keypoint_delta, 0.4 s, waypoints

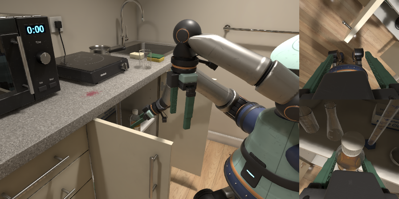R -76 605 977, -74 66 14, 19 1 98, 54. L 91 295 516, 0 100 0, -30 0 95, 80. Camera 1244, 1 42 91, 100 -2 0

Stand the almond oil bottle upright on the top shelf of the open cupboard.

R441516513503499504495499486 L500500500
